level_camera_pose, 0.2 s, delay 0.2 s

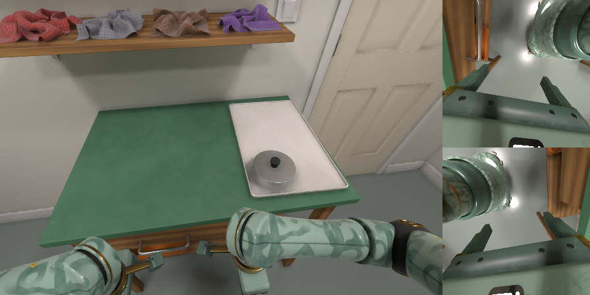R 54 538 131, 0 100 -1, -15 1 99, 110. L -199 554 97, 0 100 4, 15 4 -99, 110. Base. Head -8 45. Camera 1373, 0 71 71, 100 0 0
R513634283500600499485501599110 L450638274500600504515504401110 B500500500 E500500

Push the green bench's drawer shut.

done
